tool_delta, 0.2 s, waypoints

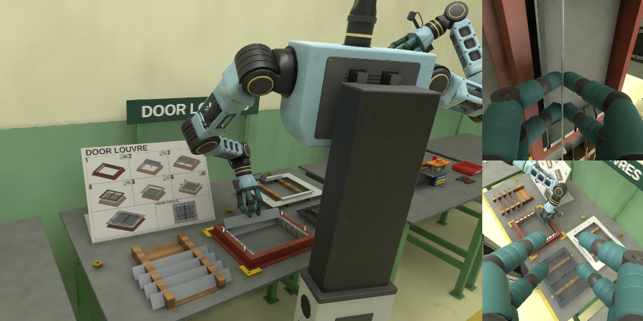R 504 69 1258, -76 65 0, 1 1 100, 30, tips 19 -23 131, 19 23 131, -19 23 131, -19 -23 131. L 93 619 1141, 29 82 -49, 46 -57 -68, 0, tips 19 6 131, 19 -7 131, -19 -7 130, -19 6 131. Base. Camera 685, 3 35 94, 100 -9 0

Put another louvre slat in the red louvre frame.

R500500500500500500501t500500500i500501501m500501501r500499501 L504500508500501500501t500494497i500510495m500508497r500493496 B500500500
